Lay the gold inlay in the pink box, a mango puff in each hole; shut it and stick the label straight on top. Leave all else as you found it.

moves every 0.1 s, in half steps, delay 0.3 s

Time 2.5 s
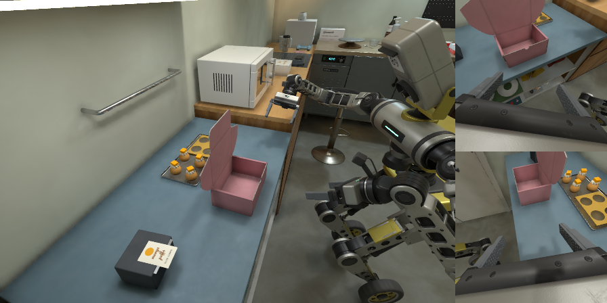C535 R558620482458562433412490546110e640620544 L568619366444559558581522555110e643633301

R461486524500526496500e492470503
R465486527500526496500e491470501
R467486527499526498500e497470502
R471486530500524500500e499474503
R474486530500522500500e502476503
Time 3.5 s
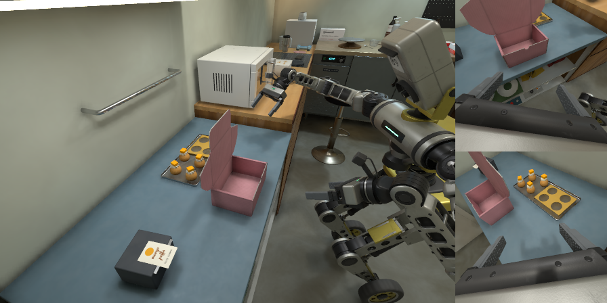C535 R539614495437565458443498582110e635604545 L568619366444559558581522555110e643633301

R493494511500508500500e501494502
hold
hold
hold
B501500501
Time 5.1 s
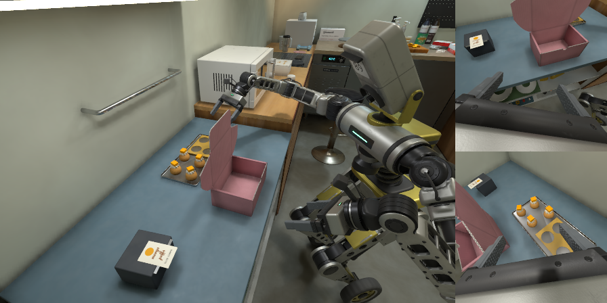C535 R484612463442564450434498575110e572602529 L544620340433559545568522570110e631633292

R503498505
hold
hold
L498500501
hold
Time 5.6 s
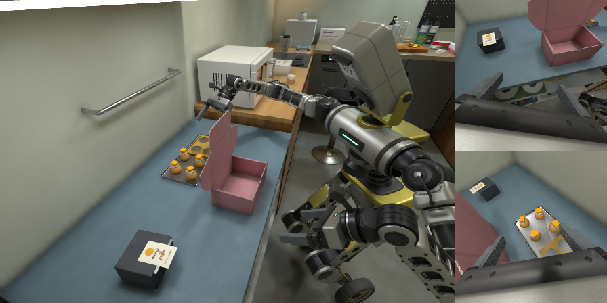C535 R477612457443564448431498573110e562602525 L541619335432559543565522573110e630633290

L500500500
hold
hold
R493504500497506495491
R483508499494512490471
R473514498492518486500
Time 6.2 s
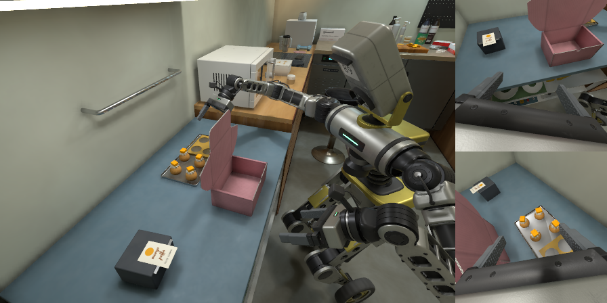C535 R477612457443564448431498573110e563602526 L541619335432559543565522573110e630633290

R468518498491524482460
R468520501492530479460
R470520505495532480460
R476520510498534482460
R481522514501534483484
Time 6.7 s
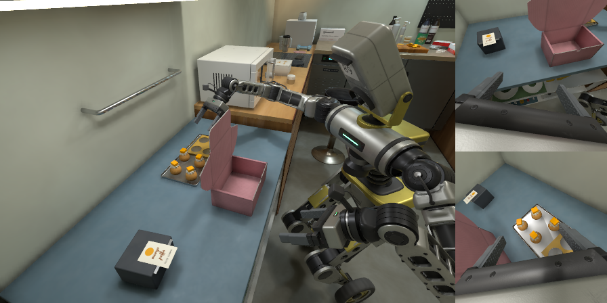C535 R471615457444569454447513584096e557602521 L541619335432559543565522573110e630633290

R484526519503534486500
R487528525506534487500
R493530530508534486500
R496534535509534488500
R498538542510536489500
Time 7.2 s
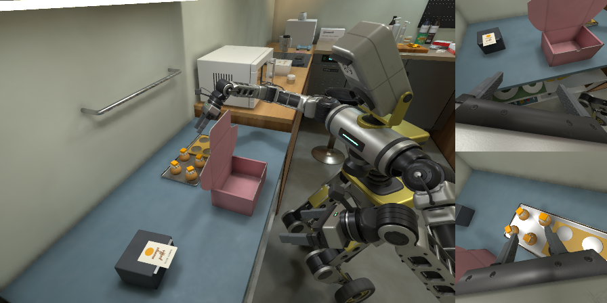C535 R466621460443577470474518595054e553601517 L541619335432559543565522573110e630633290

R499544548511536491500
R502548553510534494500
R508552559510534494500
R510554562511534495500
R512556561512534497500
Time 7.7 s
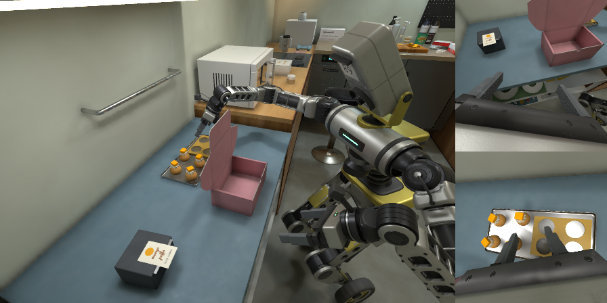C535 R465633473446584498511509599054e551602515 L541619335432559543565522573110e630633290

R510546550510526496500
R507530534506516499500
R502514515503508501500
R502504503
hold
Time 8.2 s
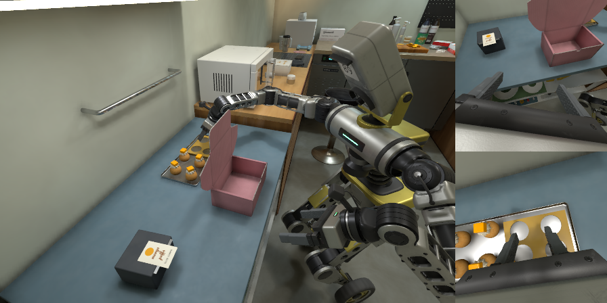C535 R467644486450585518535501594054e553605517 L541619335432559543565522573110e630633290

R500500500
R498502501
R497508499499498498500
R493520500
R487534501502498499500
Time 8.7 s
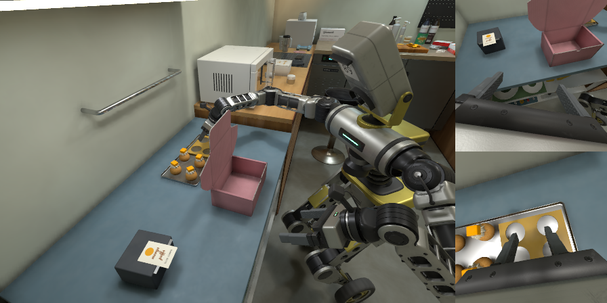C535 R467646487450585520537500593054e553606517 L541619335432559543565522573110e630633290

R483546503502496499496
R486544504e493508493
R489536505500500500496e498502497
R490522504498500501496
R494516501500500500496
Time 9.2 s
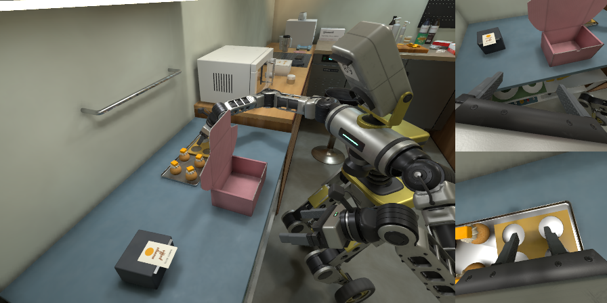C535 R464655488451585519535499594050e552608516 L541619335432559543565522573110e630633290

R498510501500500500496
hold
R500500500
R500500500500500500496
hold
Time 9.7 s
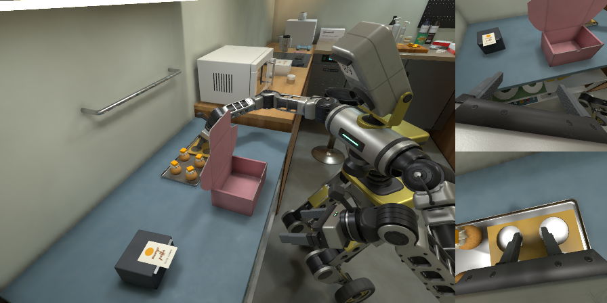C535 R463659488451585518535500594042e552609515 L541619335432559543565522573110e630633290

R500500500500500500496
hold
R500500500500500500496
hold
R500500500500500500496
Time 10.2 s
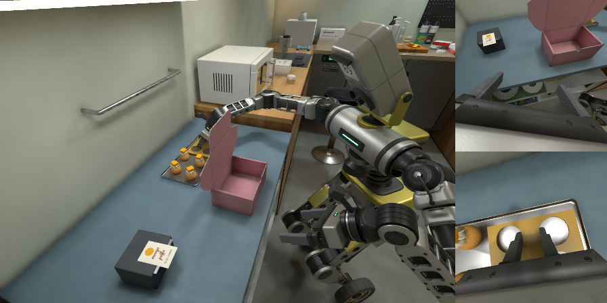C535 R463659488451585518535500594033e552609515 L541619335432559543565522573110e630633290

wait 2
R500484500
R500466500
R500440500
R500420500
R502402496
R509400492
R521402485500502500500
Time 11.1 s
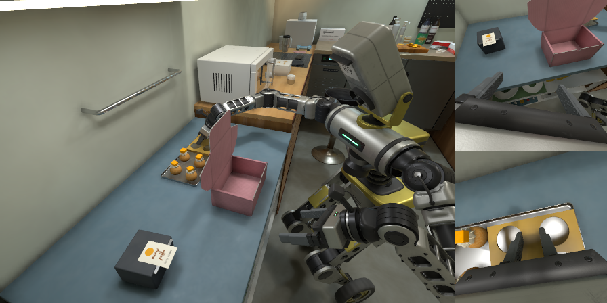C535 R463650488451585518535500594033e551605515 L541619335432559543565522573110e630633290

R537406477
R554414466499502503500
R565424464501500506500
R569428464500492512500
R569424467498484513500
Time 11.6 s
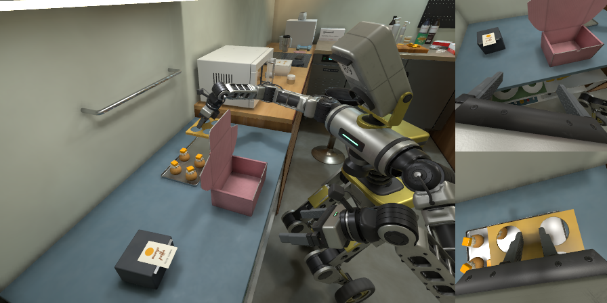C535 R467626485451585519535500594033e551599515 L541619335432559543565522573110e630633290

R562418466494476513500
R553414460490470511500e523478519
R551414454487466510500
R555418445486466508500
R559432435484470505500
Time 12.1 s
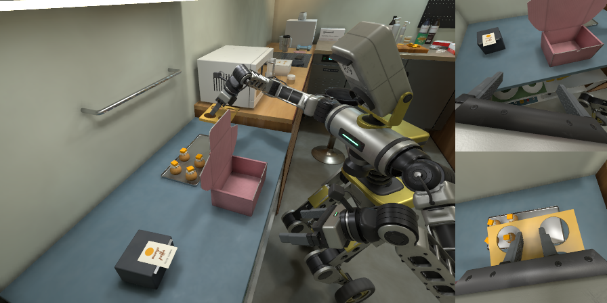C535 R486603475439579509523506597033e558593521 L541619335432559543565522573110e630633290

R563446428484472501500
R568468420489476497500
R570488416492480495500
R569510415495484492500
R565526415496488490500e476486473
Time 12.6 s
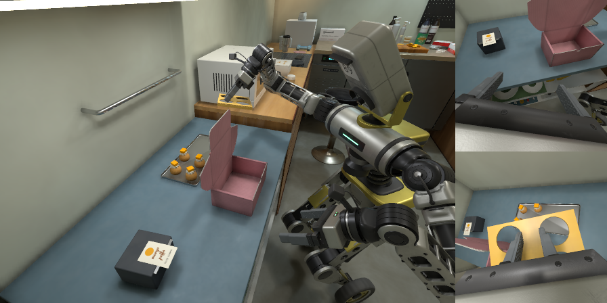C535 R502584458437575481494519598033e557588519 L541619335432559543565522573110e630633290

R563536416498490489500e474482466
R564538418500492488500
R564542418502494487500
R563544419503496489500
R561546420504496488500
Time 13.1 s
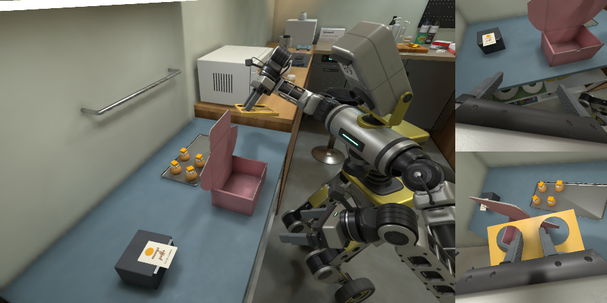C535 R519588438444578472484523596033e552585513 L541619335432559543565522573110e630633290

R561548420504498488500
R558550419505500490500
R555552421506502491500e477468410
R550556422509504492500e485462408
R544560423509506492500e488474401
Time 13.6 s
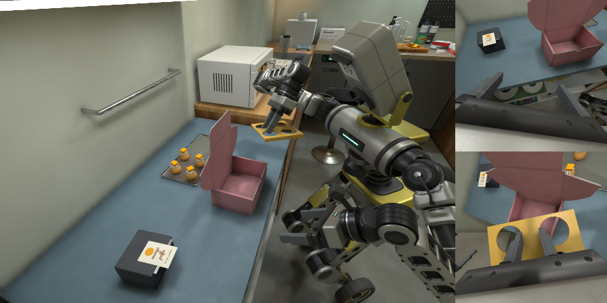C535 R536600416454585473483522596033e541580495 L541619335432559543565522573110e630633290

R532568426510508494500
R516572431511510498500
R491574444511512503500
R466568460510516505500
R435556486509518506500
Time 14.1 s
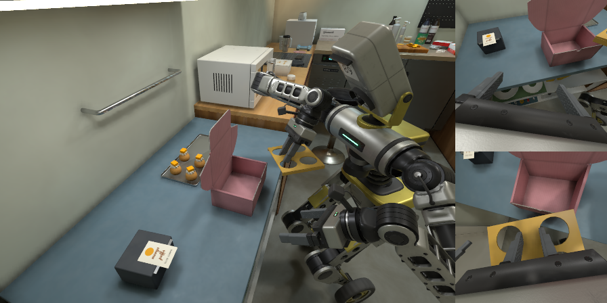C535 R548616396459590483489514598033e537574468 L541619335432559543565522573110e630633290

R412540510508520509500
R402524532506522510500
R401510545505524508500
R401504557504526507500
R405500564503526505500
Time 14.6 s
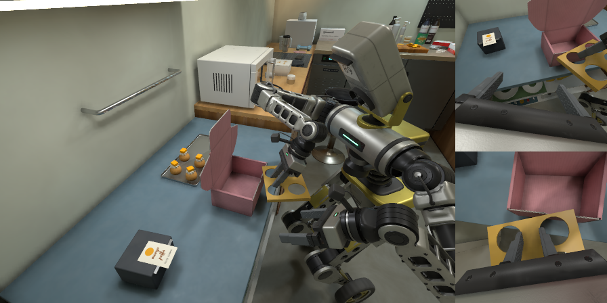C535 R534633389453588500506504600033e535581458 L541619335432559543565522573110e630633290

R416500566503526505500
R427500564505524504500
R446500550504520502500
R466498533503512501500
R484498517501506502500
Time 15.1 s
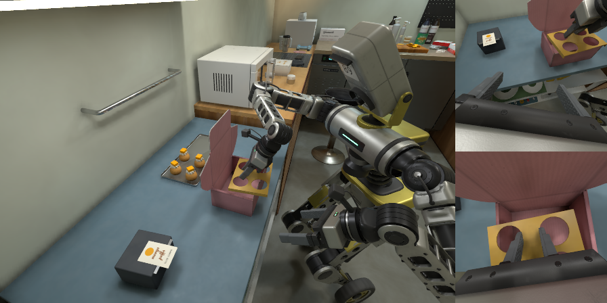C535 R509634404450585514529501596033e534583469 L541619335432559543565522573110e630633290

hold
R502500499500500500500
R501500497
hold
R502502499
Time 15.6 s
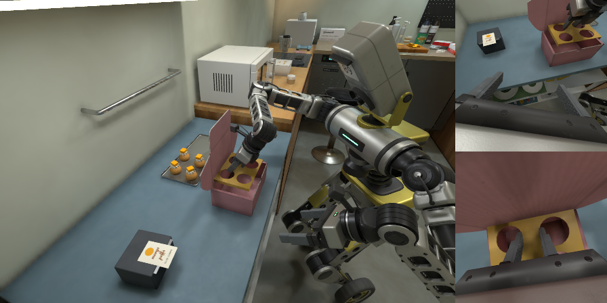C535 R503634411450585520537500593033e534583472 L541619335432559543565522573110e630633290

R503510498500498500500e500498500
R506524494500496500500e499504498
R504544495500496500500e496516498
R502562499
R500568500
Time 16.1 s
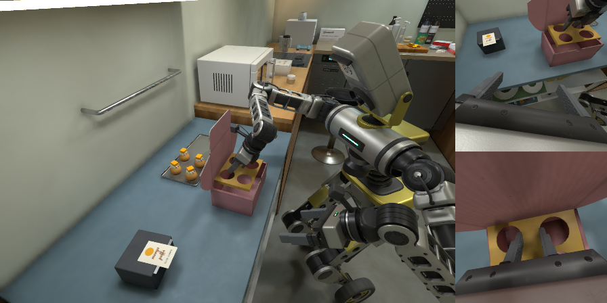C535 R503635410450585519536500593033e534583471 L541619335432559543565522573110e630633290

R500570500
R500562500
R500550500
R500536500
R500524500
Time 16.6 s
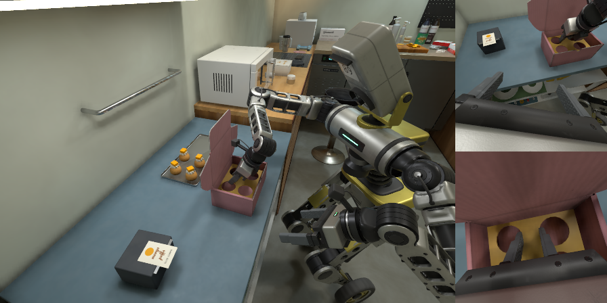C535 R504650410450585519535500594033e533590470 L541619335432559543565522573110e630633290

R500512500
R500502500500500500518
R500500500
hold
hold
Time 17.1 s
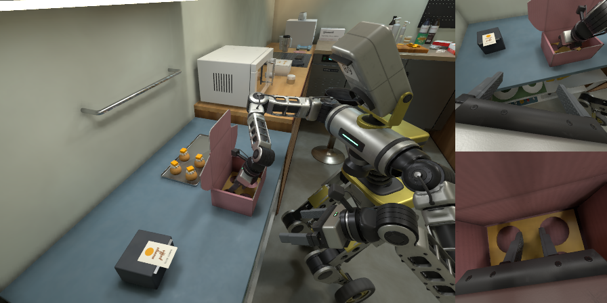C535 R504659410450585519535500594038e532595469 L541619335432559543565522573110e630633290

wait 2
R500484500
R500466500
R500438500
R500416500
R499402498e510446508
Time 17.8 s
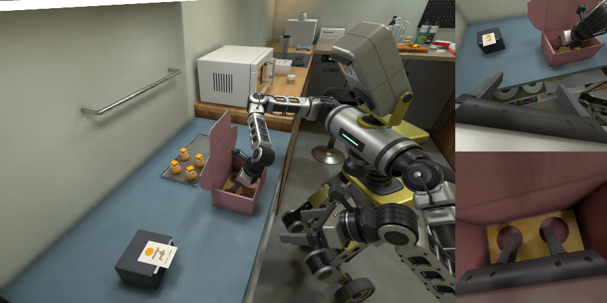C535 R504658410450585519535500594051e532594469 L541619335432559543565522573110e630633290

R499400498498498501503
R496396490499492506500
R492392484499488510504
R490390476501484513500
R486390473501480516504
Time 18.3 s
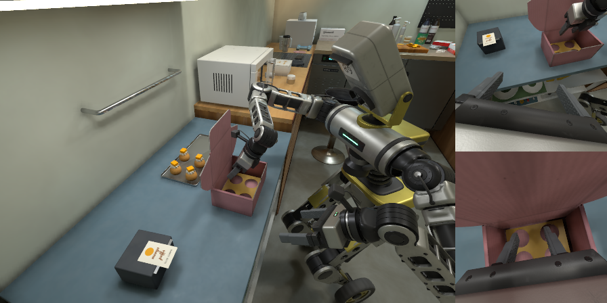C535 R504636409450585518534501594054e534583471 L541619335432559543565522573110e630633290

R484390475502480518500
R486390478503480517500
R487388482504480514500
R485388491504482514500e527452498
R477392505506486513500
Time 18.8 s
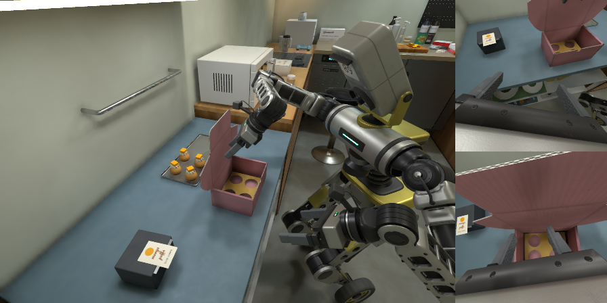C535 R501607404438578509519504598062e538571470 L541619335432559543565522573110e630633290

R469396519507488512500
R461402536508492509500
R460408549507494507500
R461414559507496507500
R463420570507498507500
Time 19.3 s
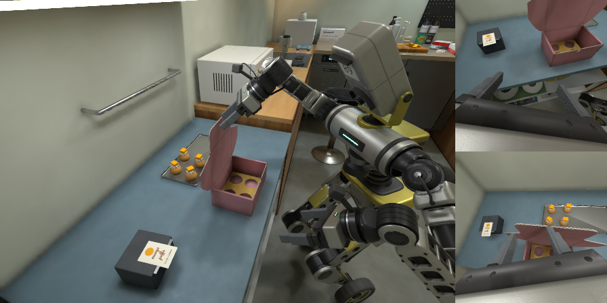C535 R495577403428569503504500600062e544560470 L541619335432559543565522573110e630633290

R470428580506498506500
R475438589506498506500
R480450597506498506500
R488462602505498504500
R497478605505496504500
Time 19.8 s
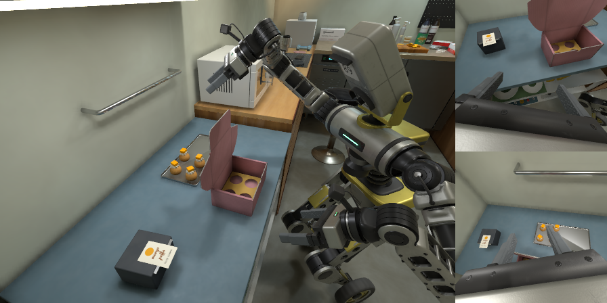C535 R485553422424565504500493600062e550554479 L541619335432559543565522573110e630633290

R504496606505494504500
R511518604505492504500
R518540597504488502500
R523560582501484502500
R523576568498482501500e541570592
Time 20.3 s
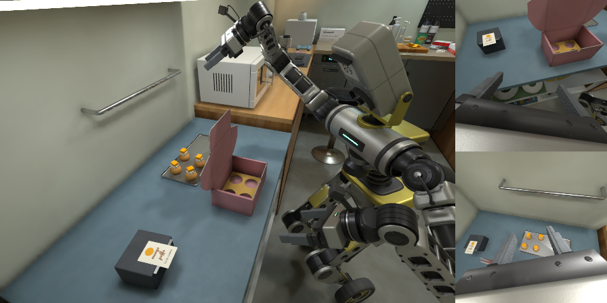C535 R483547447421561504497489599062e553557494 L541619335432559543565522573110e630633290

R521592548498480501500
R515602531497476499500
R503608508495474496500
R492608491495476496500
R482606478495476496500
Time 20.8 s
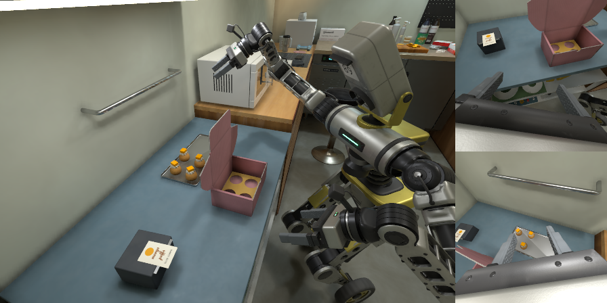C535 R488563467420559493483488598062e563575519 L541619335432559543565522573110e630633290

R475604471495476496500
R471604469494478494500
R471604469495480496500
R470604471495482496500e498514501
R471604473495482496500
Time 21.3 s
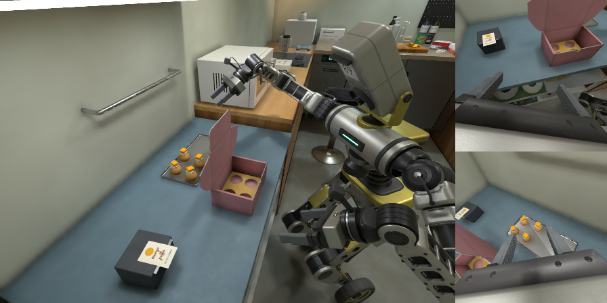C535 R486592465425561473461493592062e569590529 L541619335432559543565522573110e630633290

R473602475498484497500
R475606475500484496500
R477602479500486496500
R479594482500488496500
R487572487500492496500
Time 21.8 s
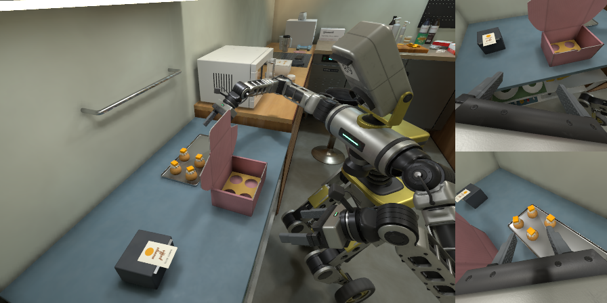C535 R477623456435563458444498583062e566596527 L541619335432559543565522573110e630633290

R492546491501494497500
R496520498
R499506498
hold
hold
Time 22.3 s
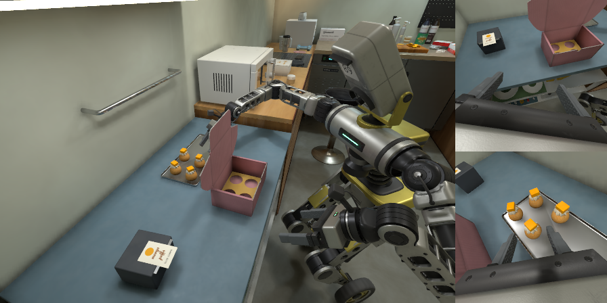C535 R473642452441565452437500578062e561599524 L541619335432559543565522573110e630633290

R495510496
R489520490
R482538483e475500478
R477548479502502499500
R476546480
R479542485500500500497
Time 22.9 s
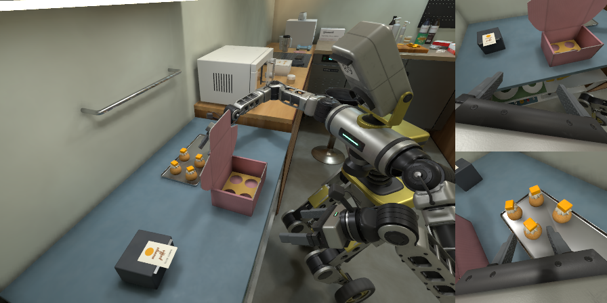C535 R472645451441565452437500578062e558600522 L541619335432559543565522573110e630633290

R484530489500500500496
R490520492
R495510496500500500497
hold
R500500500500500500497
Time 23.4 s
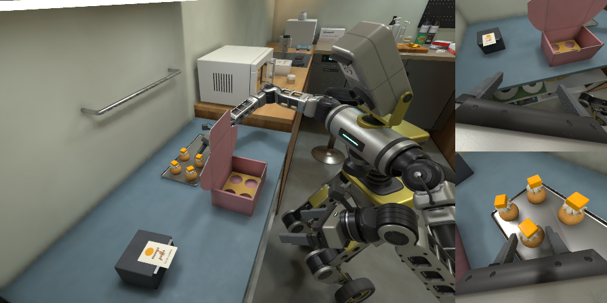C535 R466656446441566453438500578058e552602517 L541619335432559543565522573110e630633290

hold
R500498500500500500497
hold
hold
hold
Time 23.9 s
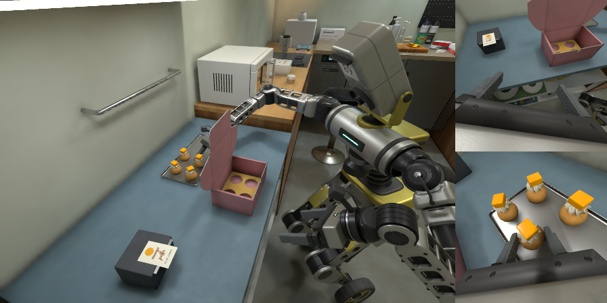C535 R466657446441566453438500578050e552602516 L541619335432559543565522573110e630633290

hold
R500484500
R500466500
R500438500
R502416499
R506400499
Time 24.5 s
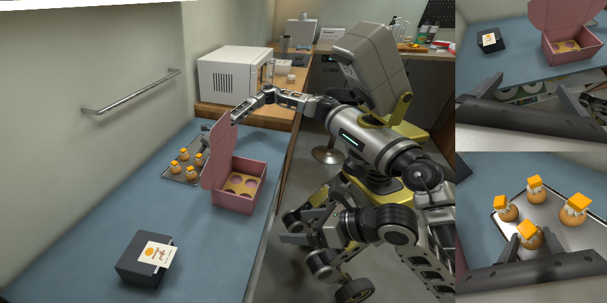C535 R466653446441566453438500578049e553601517 L541619335432559543565522573110e630633290

R513398499502502499500
R526398496503504498500e511464507
R539398495502506496500e514462508
R550404497504506495500e518466510
R558410499504504495500
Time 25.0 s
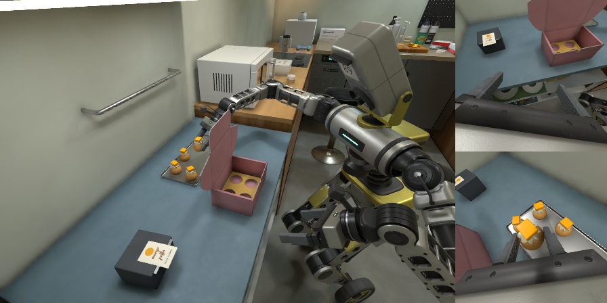C535 R469628446441566455439500579049e555594519 L541619335432559543565522573110e630633290

R568412503504504495500
R573416504
R577420506502500496500
R577422506
R578422496501500497500
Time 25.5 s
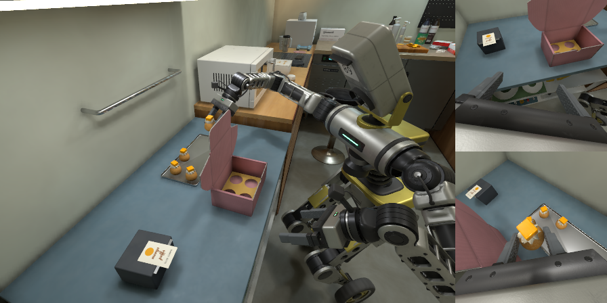C535 R485604446441570459442499582049e561587522 L541619335432559543565522573110e630633290

R574424482500500496500
R566432459501500494500e493450478
R555444437501502494500
R538470417501506494500
R520498403501512494500
